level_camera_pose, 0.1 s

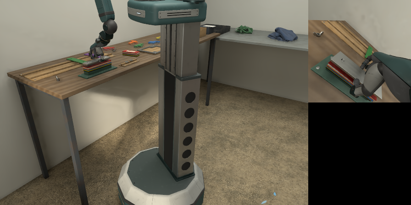R -339 410 1360, -3 100 -3, -79 0 62, 22, tips 17 22 107, 17 71 108, 6 45 63. Base. Camera 1325, 0 45 89, 100 1 0
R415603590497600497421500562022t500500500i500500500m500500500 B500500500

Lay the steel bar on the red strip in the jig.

R415605590497600497421499562006t500501499i500499500m500500501
